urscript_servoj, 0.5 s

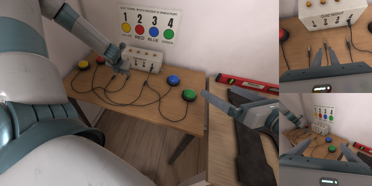R joints 32 13 -23 138 -132 86 12, 537 26 281, 49 78 -39, 81 -57 -12, 128. L joints -47 121 3 118 41 -35 -78, 549 531 71, 45 17 -88, 35 -94 0, 28. Torso joints 700. Base. Camera 114 51 641, 49 41 -77, 64 -77 0
servoj([0.5538, 0.2302, -0.4020, 2.4024, -2.3020, 1.4946, 0.2055]) # right
rq_move(0) # right
servoj([-0.8153, 2.1036, 0.0594, 2.0584, 0.7074, -0.6153, -1.3598]) # left
rq_move(200) # left
set_torso([0.700])
set_base([0.000, 0.000, 0.0000])

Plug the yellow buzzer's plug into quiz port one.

servoj([0.5543, 0.2298, -0.4026, 2.4022, -2.3028, 1.4951, 0.2059]) # right
servoj([-0.9129, 2.1104, 0.1158, 1.9991, 0.6812, -0.5932, -1.3380]) # left
set_base([0.000, 0.000, 0.0002])
